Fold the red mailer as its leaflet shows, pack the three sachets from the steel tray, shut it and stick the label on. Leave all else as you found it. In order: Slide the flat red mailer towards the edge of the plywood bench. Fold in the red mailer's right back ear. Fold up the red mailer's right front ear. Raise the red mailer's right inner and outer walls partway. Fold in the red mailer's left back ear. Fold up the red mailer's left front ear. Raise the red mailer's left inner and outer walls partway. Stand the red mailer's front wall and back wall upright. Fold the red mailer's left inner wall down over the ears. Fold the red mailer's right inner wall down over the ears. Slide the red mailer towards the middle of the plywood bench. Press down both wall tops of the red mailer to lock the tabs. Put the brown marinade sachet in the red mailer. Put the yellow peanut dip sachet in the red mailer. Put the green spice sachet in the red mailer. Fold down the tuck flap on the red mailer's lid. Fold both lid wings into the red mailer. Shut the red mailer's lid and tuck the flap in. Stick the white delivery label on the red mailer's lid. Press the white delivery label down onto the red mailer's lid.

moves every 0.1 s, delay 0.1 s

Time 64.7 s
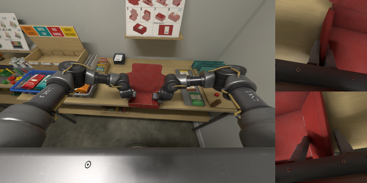C554 R541662352502590544599503490058e596573324 L486662360505588547600500490009e427573329 E500554

R511501501502501498460
R506500499500500500461
R502500499500500500500
hold
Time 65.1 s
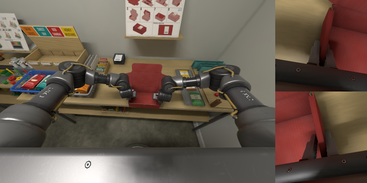C554 R544663353505588547599500489009e597574323 L486662360505588547599500490009e426573329 E500554

hold
hold
hold
hold
hold
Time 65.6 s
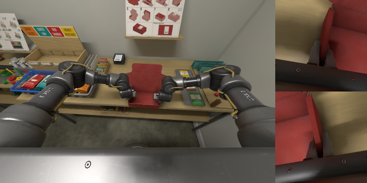C554 R544663353505588547599500489009e597574323 L486663360505588547599500490009e426573329 E500554

R499500501
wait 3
R499497501 L500499499
R499494501 L500496499
R499492501 L500493500
R499492500 L500492499
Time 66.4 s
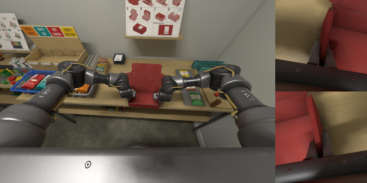C554 R544661353505589546599500490009e596572323 L486662360505588547600499490009e426572329 E500554

R500494500
L501498499
hold
hold
